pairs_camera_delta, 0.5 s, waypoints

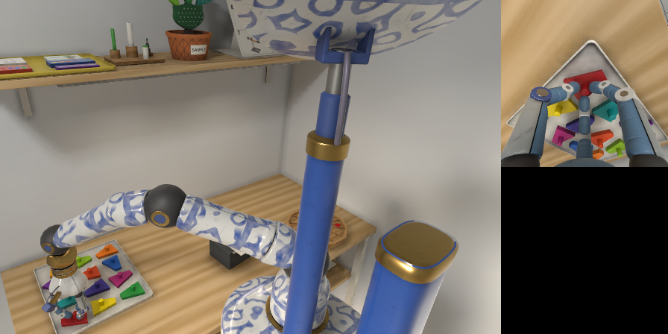R -492 406 973, -4 90 44, -84 -27 47, 18, tips 0 -17 146, 15 9 147, -15 9 147. Base. Camera 856, 5 -89 -44

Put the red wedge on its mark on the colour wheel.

position x=+0 y=+0 z=+0 rotation rx=+0.0 ry=-0.1 rz=+0.1 grip=-18 thumb thumb_x=+0 thumb_y=+4 thumb_z=+0 index index_x=-4 index_y=-3 index_z=+0 middle middle_x=+7 middle_y=-4 middle_z=+0 | base forward=+0 left=+0 turn_left=+0.0
